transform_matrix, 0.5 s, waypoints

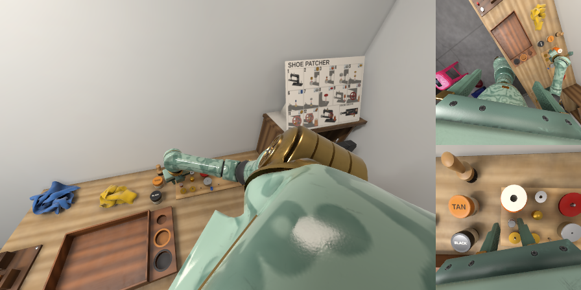R 474 -345 821, 22 -12 -97, -53 -85 -2, 37. L 410 38 1367, 0 0 -100, 0 -100 0, 110. Base. Head -60 42. Camera 86 -73 1448, 37 -64 -67, -87 -50 0
right matrix: 0.818 -0.530 0.224 0.474 -0.516 -0.848 -0.120 -0.345 0.253 -0.017 -0.967 0.821; gripper: 0.037
left matrix: 1.000 0.000 -0.001 0.410 0.000 -1.000 0.001 0.038 -0.001 -0.001 -1.000 1.367; gripper: 0.110
base: 0.000 0.000 0.000
head: -1.047 0.732

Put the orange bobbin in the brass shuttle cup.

right matrix: 0.817 -0.529 0.228 0.474 -0.516 -0.848 -0.119 -0.345 0.256 -0.020 -0.966 0.819; gripper: 0.029
left matrix: 1.000 0.001 -0.002 0.410 0.001 -1.000 0.001 0.038 -0.002 -0.001 -1.000 1.367
